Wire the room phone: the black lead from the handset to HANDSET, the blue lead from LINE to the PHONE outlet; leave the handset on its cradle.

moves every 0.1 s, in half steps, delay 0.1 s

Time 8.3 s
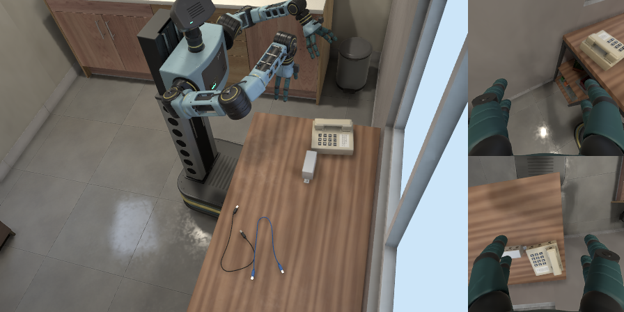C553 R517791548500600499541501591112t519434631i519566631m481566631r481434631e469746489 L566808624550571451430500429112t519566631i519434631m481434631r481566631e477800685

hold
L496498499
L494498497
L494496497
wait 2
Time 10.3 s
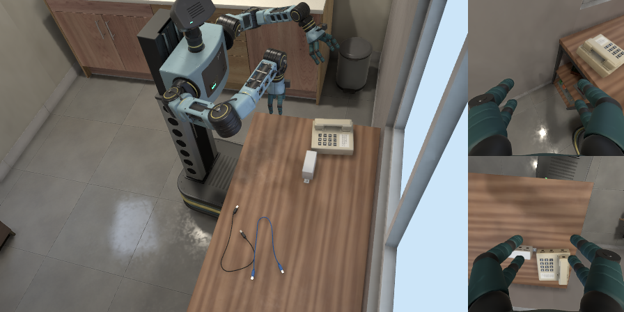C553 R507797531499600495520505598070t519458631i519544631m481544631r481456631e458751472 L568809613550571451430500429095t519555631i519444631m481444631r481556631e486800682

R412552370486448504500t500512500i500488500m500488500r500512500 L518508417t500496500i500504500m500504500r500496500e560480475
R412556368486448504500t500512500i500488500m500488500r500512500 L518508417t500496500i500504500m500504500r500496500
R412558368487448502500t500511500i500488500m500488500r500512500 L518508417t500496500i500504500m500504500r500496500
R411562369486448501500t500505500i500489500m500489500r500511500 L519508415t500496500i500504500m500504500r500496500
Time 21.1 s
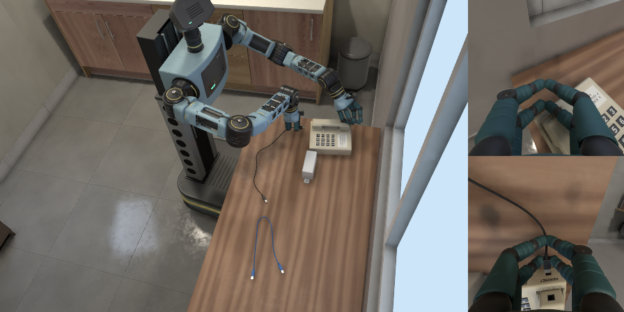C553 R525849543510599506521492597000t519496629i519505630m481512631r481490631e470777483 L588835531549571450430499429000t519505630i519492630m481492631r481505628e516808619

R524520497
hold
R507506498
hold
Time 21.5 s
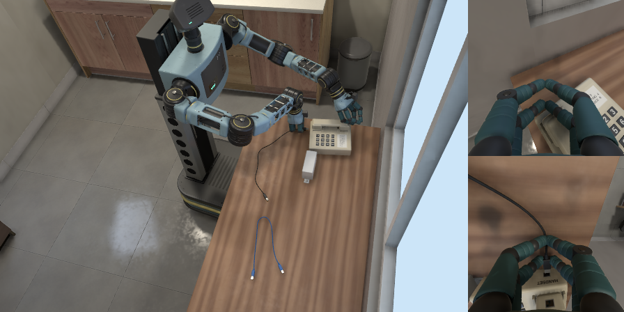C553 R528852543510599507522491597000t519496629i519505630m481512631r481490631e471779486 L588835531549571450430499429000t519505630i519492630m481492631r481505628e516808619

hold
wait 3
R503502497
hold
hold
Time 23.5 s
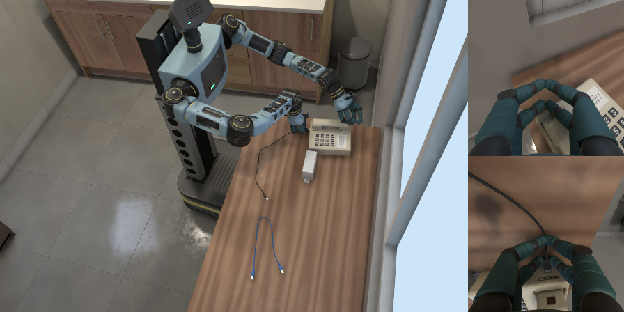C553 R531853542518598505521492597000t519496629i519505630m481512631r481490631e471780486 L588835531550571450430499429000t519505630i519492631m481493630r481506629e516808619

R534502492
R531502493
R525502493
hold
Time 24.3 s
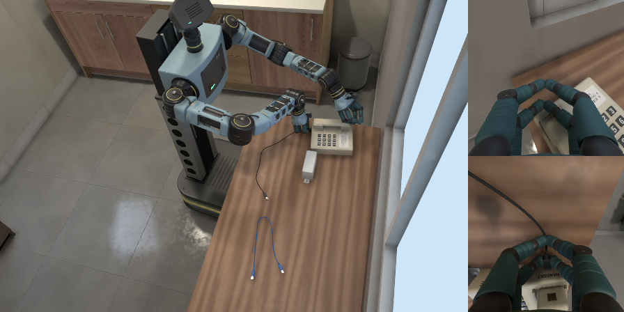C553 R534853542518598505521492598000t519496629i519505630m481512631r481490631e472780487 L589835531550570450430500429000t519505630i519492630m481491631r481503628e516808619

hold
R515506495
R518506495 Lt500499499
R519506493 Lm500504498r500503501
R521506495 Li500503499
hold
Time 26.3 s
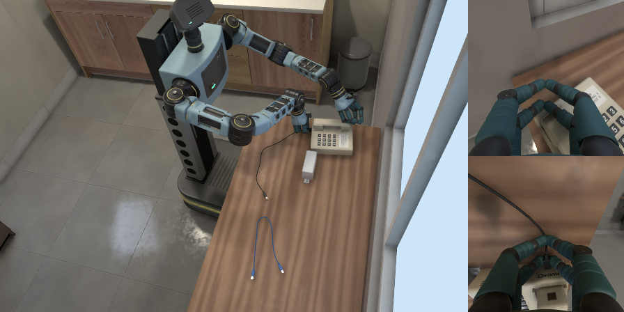C553 R534853542519598505521491597000t519496629i519505630m481512631r481490631e471780487 L589835531550570450430499429000t519505630i519492631m481491630r481504627e516808619

Li500504499
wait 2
Rt500518489i500471479m500467479r500533478
Rt500506496i500486491m500481490r500519490
Rt500492500i500505499m500499498r500500498
Rt500487502i500513501m500505500r500492500
Rt500488502m500505500r500491500
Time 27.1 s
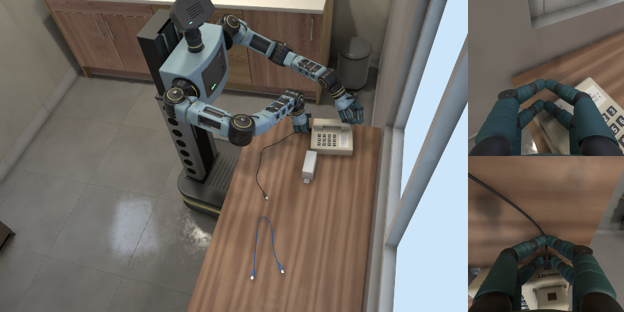C553 R534853542519598504521492597000t519493629i519506630m481514631r481489631e471780487 L589835531550570450430499429000t519506630i519492631m481491630r481504627e516808619

Ri500511502m500505501r500491501 Lm500504499
Rt500491502i500505501m500503501r500496501
Rt500491502m500501500r500499500
Rt500491503m500499500r500501500
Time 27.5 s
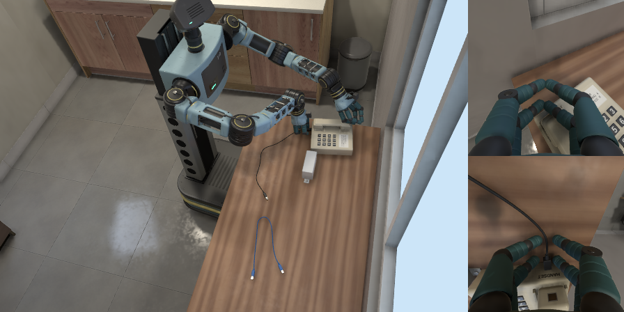C553 R534853542518598504521492597016t519486629i519518631m481519631r481481631e471780487 L589835531550571450430499429000t519506630i519492631m481491631r481504627e516808619

Rt500491503m500499500 Li500503498
R499504499t500491503e501494501
R496500499
R493492499t500491503
R487480499
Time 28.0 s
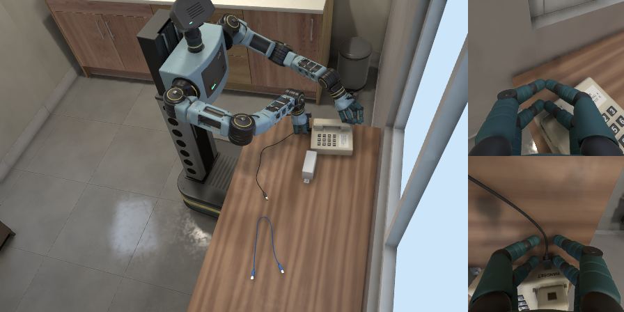C553 R534852542518598504521492597019t519483631i519518631m481518631r481482631e471779487 L589835531550570450430499429000t519505630i519492630m481491631r481504627e516808619

R477466493501504501500
R464450481504510501500t500501499
R445444459506520503500t500505498
R428446430510530504500t500506498
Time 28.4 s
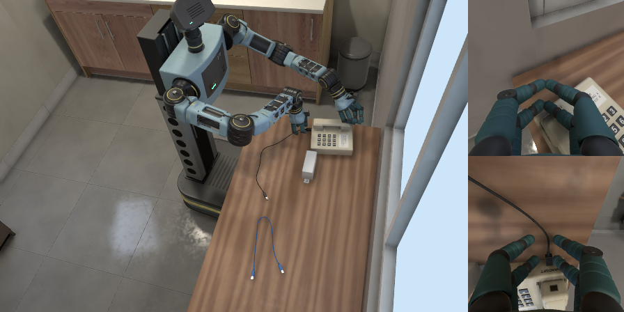C553 R531848541518598505523491597026t519476633i519518631m481518631r481482631e470777484 L589835531550571450430499429000t519505630i519492630m481491631r481504627e516808619

R417454401514538505500e413476396
R411466380516544506500e389480387
R410476366517548505500e371488392
R410486358517550505500e354494402
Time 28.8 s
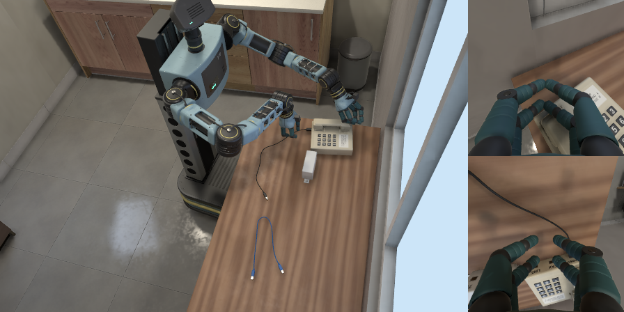C553 R520840528518598508540485591020t519481631i519518631m481518631r481482631e458773468 L589835531550571450430499429000t519505630i519492630m481491631r481503627e516808619

R411492353519552503500e344496417
R409498349519552503500
R408504348517554502500
R408508348518554500500
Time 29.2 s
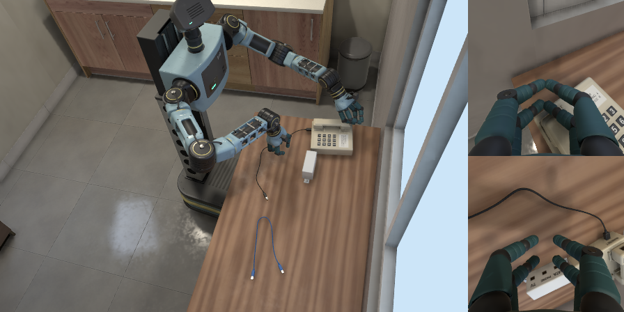C553 R506838505520597513563477574020t519482631i519518631m481518631r481482631e434772454 L589835531550571450430499429000t519505630i519492630m481491631r481503627e516808619

R411514351517552499500
R414520356515550498500
R422526371514544496500
R436528394511536497500
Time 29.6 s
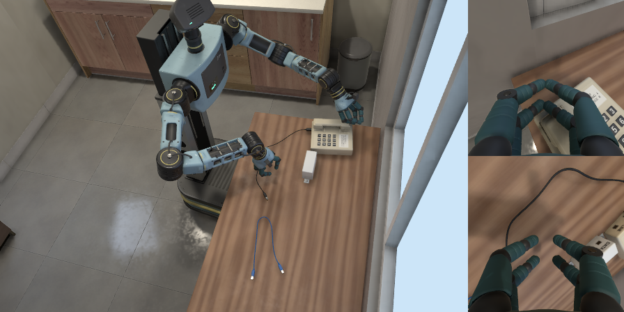C553 R492840482525595517580470551020t519482631i519518631m481518631r481482631e407772450 L589835531550571450430499429000t519505630i519492630m481491631r481503627e516808619

R455528425507526498500
R473524455503516500500
R487518478
R494512492500504500500 Lm500503499
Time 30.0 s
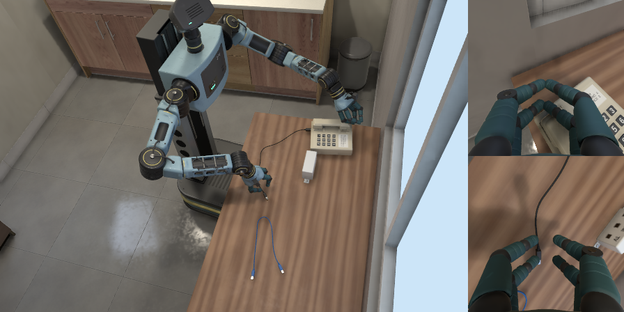C553 R484844468529594517587466536020t519482631i519518631m481518631r481482631e395772452 L589835531550571450430499429000t519505630i519492630m481491631r481503627e516808619

R499506499
hold
Lm500503498
hold
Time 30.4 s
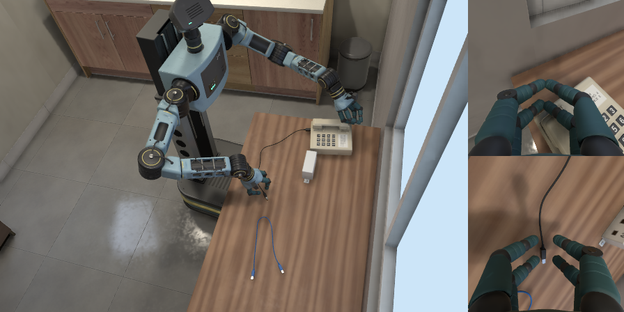C553 R483846467530594517588466534020t519482631i519518631m481518631r481482631e394772452 L588835531550571450430499429000t519505630i519492630m481491630r481503627e516808619

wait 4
R502498504
hold
hold
R501500501
hold
hold
R499506499t500502499i500496499m500496499r500503499
R494514497501500501500t500509497i500485495m500486495r500514495
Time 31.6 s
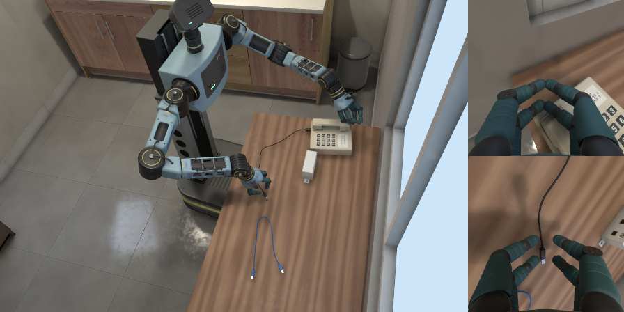C553 R483846467530594517588466534020t519482631i519518631m481518631r481482631e394772452 L588835531550571450430499429000t519505630i519492630m481491630r481503627e516808619

R494524497t500503499i500494498m500495498r500505498
R494530497t500510497i500485494m500485494r500515494 Lm500504499
R499532499t500499501i500501501m500501501r500499501
R500528500t500505498i500491497m500491497r500508497
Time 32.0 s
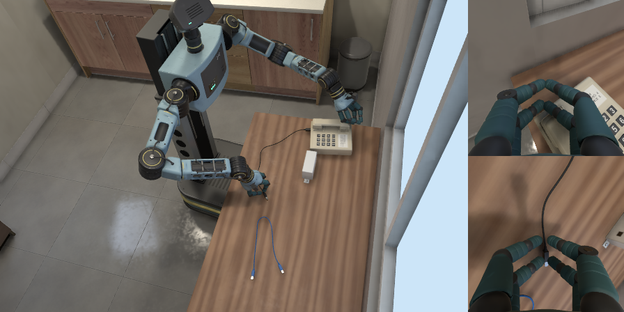C553 R483849466529594518588466534005t519488629i519509628m481509628r481490628e394773452 L588835531550571450430499429000t519505630i519492630m481491630r481503627e516808619

R503520503499500501500t500498501i500504502m500503502r500497502
R506512503t500497502i500508503m500507503r500494503
R512510505497500506500m500509504
R519510509498500509500m500511505 L501516501
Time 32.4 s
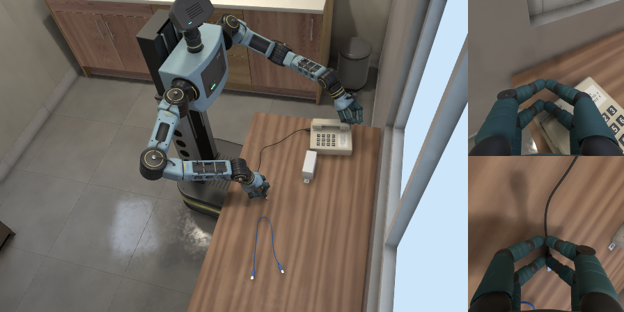C553 R483852466529594517588466534002t519489629i519507629m481506627r481491629e395773452 L588835532550571450430499429000t519505630i519492630m481491630r481504627e516808619

R526512510494500519500m500512505
R528514511490500529500m500513506e577502489
R526510510488500537500
R523506510485500540500m500500501r500498501
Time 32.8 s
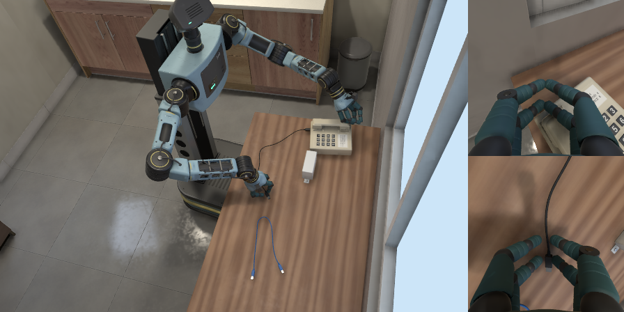C553 R485853467522596514590474535011t519486631i519514631m481518632r481487630e402774451 L588835532550571450430499429000t519505630i519492630m481491630r481504627e516808619

R519506509486500536500m500496498
R516506506489500530500m500494498r500497502
R512504505493500520500 Li500504499
R507504504r500498502
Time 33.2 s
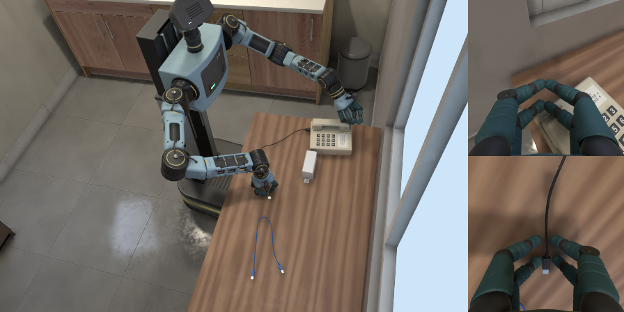C553 R488853468505600508593493536011t519486631i519514631m481518632r481487630e415774450 L588835532550571450430499429000t519505630i519492630m481491630r481504627e516808619

hold
Rr500500501
Rm500499499 Lr500502502
hold
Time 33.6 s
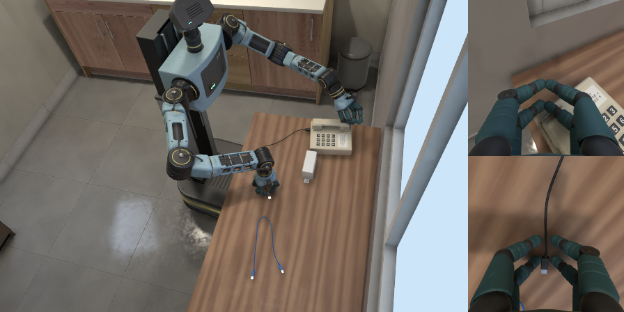C553 R488853468498600505593500536011t519486631i519514631m481515631r481484631e419774450 L588835532550571450430499429000t519505630i519492631m481491630r481504627e516808619

Rt500505500i500496500m500494499r500506500
Rm500496500
Ri500496500
Rt500505500i500496500m500502500r500501499
Rt500505500i500496500r500501499
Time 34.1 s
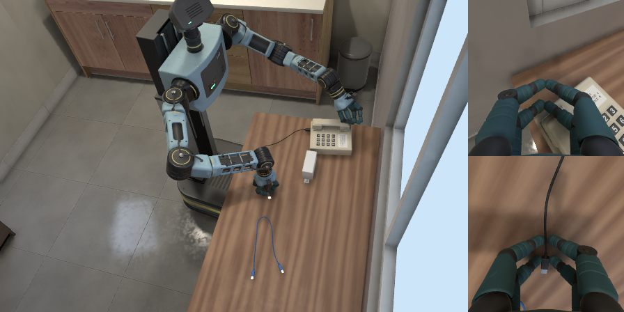C553 R488853468498600505593500536004t519491631i519511631m481512631r481485632e419774450 L588835532550571450430499429000t519505630i519492631m481491630r481504627e516808619

Rt500505500i500496500
Rt500505500i500495500 Lr500502502
R501502501t500506500i500494500r500501500
R501496501t500506499i500493499
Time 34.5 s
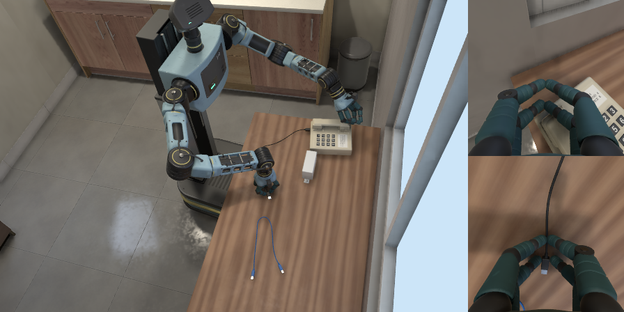C553 R488853468498600505593500536000t518494632i519509632m481514631r481485631e419774450 L588835532550571450430499429000t519505630i519492631m481491630r481504627e516808619

R501478501i500492499
R501458501t500509496i500488495m500493498r500508498 Li500503498
R501446501t500518490i500475485m500479490r500522490
R501448501t500527483i500463474m500468481r500532480
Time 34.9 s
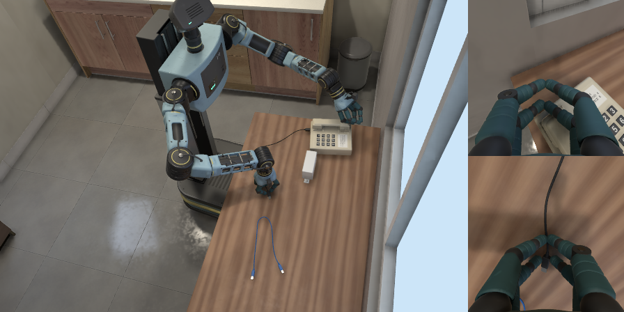C553 R489851468498600505593500536000t518495633i519509633m481513631r481486631e418774450 L588835532549571450430499429000t519505630i519492631m481491630r481504627e516808619

R501464501t500529481i500461470m500470480r500530480
R501480501m500473482r500526482
Rm500474482
hold
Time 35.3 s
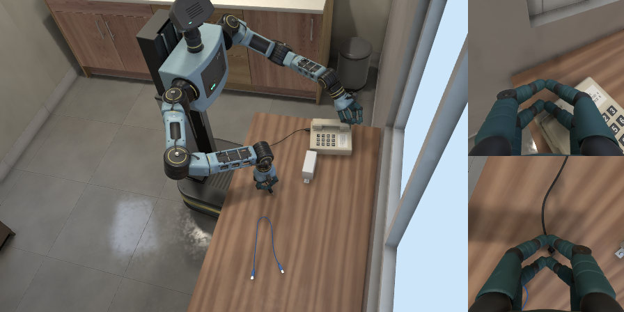C553 R489844468498600505593500536000t519496632i519508633m481505628r481495628e417772450 L588835532550571450430499429000t519505630i519492630m481491630r481504627e516808619

hold
hold
Lm500504499
hold
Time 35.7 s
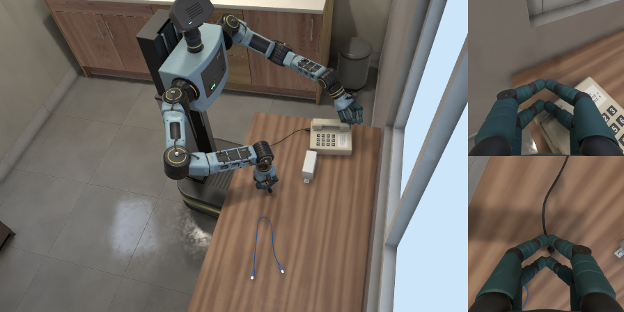C553 R488844468498600505593500536000t519497632i519508633m481505628r481495628e417772450 L588835532549571450429499429000t519505630i519492630m481491630r481504627e516808619

hold
R500504506
R500510508
R501516514
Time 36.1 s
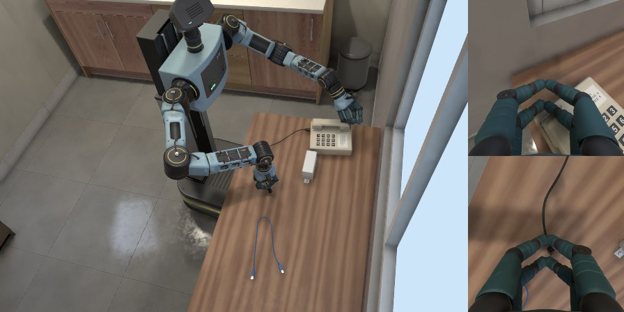C553 R488844469498600505593500536000t519497632i519508633m481505628r481495628e417772450 L588835532549571450429499429000t519505630i519492630m481492631r481504627e516808619

R501522517
R500526518
R500526518
R502522515
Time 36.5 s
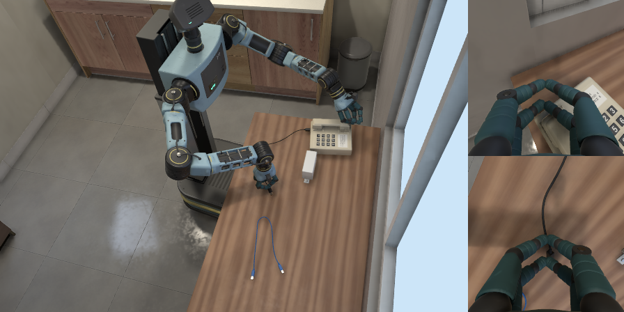C553 R488848471498600505593500536000t519497632i519508633m481505628r481495628e418773450 L588835532549571450429499429000t519505630i519492630m481492631r481504627e516808619

R502516513
R502510507
hold
hold
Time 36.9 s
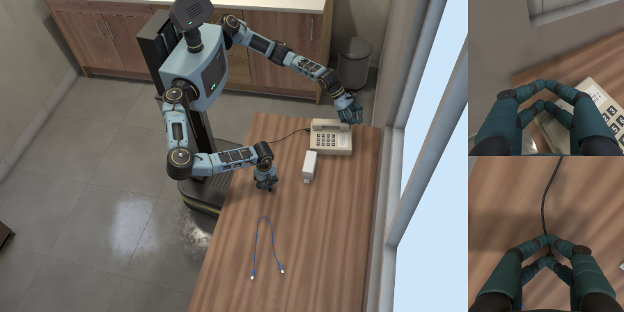C553 R488850473498600505593500536000t519497632i519508633m481505628r481495628e419774450 L588835532549571450429499429000t519505630i519492630m481492631r481504627e516808619

hold
hold
Rt500526483i500462472m500475483r500525483
Rt500515490i500475483m500485491r500515491
Rt500497497i500496495m500502500r500498500
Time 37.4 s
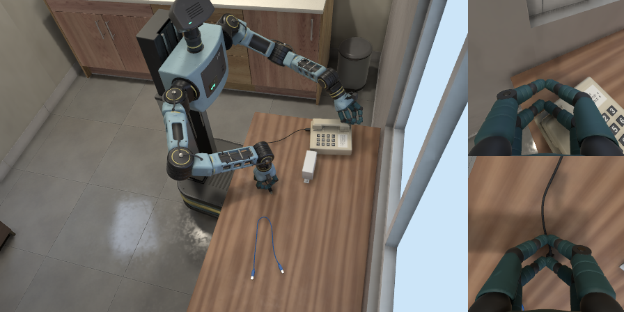C553 R488850473498600505593500536000t519497632i519508633m481505628r481495628e419774450 L588835532549571450429499429000t519505630i519492630m481492631r481504627e516808619

Rt500486499i500510498m500513503r500488503
Rt500485500i500512499r500488503
Rt500486500i500513500
Rt500495500i500506500
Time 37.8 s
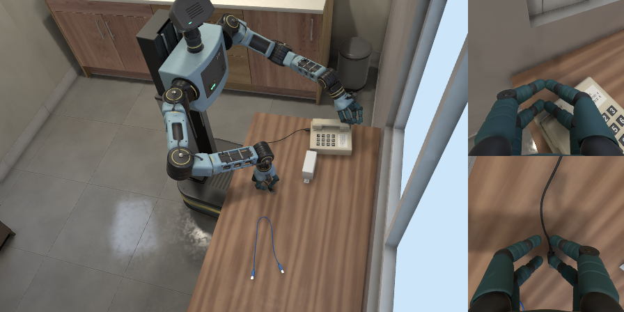C553 R488850473498600505593500536015t519484631i519515631m481514630r481485630e419774450 L588835532549571450429499429000t519505630i519492630m481492631r481504627e516808619

Ri500501500
Rt500502501m500501501
hold
Rt500501500
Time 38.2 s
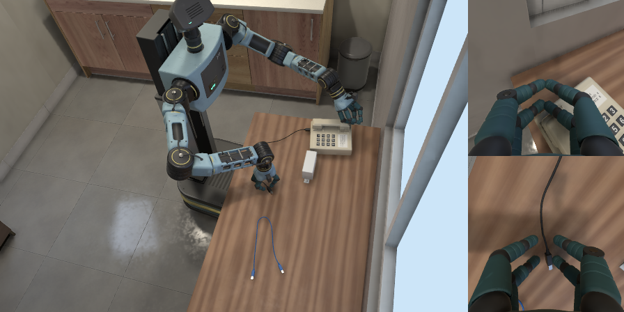C553 R488850473498600505593500536021t519481631i519518630m481518631r481482631e419774450 L588835532549571450429499429000t519505630i519492630m481492631r481504627e516808619

R497496500503498494500
R496492499505498486500
R491488495509494475500
R488484495512492468500
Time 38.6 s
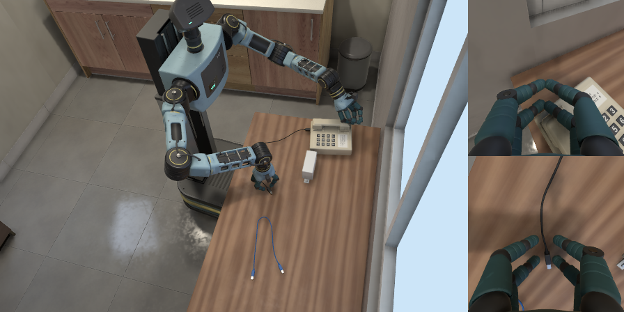C553 R488850472502600507593495537020t519482631i519518631m481518631r481482631e417774450 L588835532549571450429499429000t519505630i519492630m481492631r481504627e516808619

R487480494516492464500
R487480494516492464500 Li500504499
R490484493514494469500
R493488496509496478500
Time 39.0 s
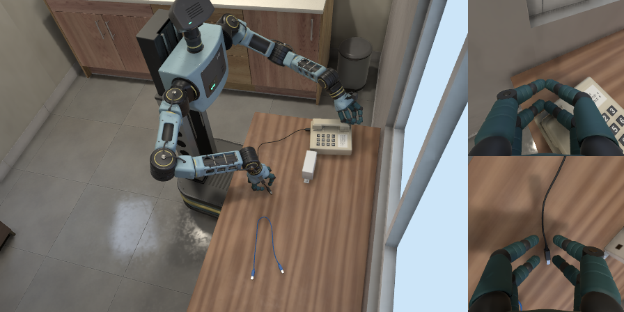C553 R486847472521597515588475540020t519482631i519518631m481518631r481482631e404773450 L588835532549571450429499429000t519505630i519492630m481492631r481504627e516808619

R497492497
R499496499503498494500
hold
hold
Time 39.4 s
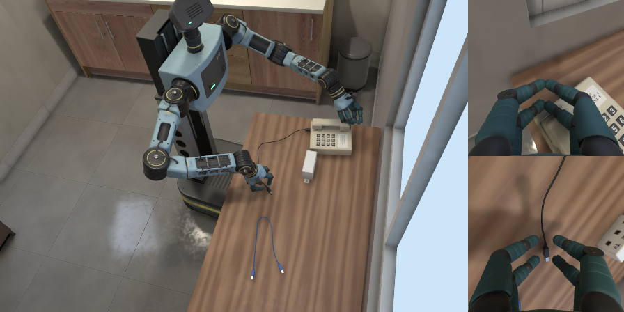C553 R486845471527594519586467540020t519482631i519518631m481518631r481482631e398773451 L588835532549571450430499429000t519505630i519492630m481492631r481504627e516808619

hold
hold
R504508501500496500500t500504500i500496501m500496500r500503500
R506516500500492500500
R507526501500492500500t500501500i500499500m500498499r500501500
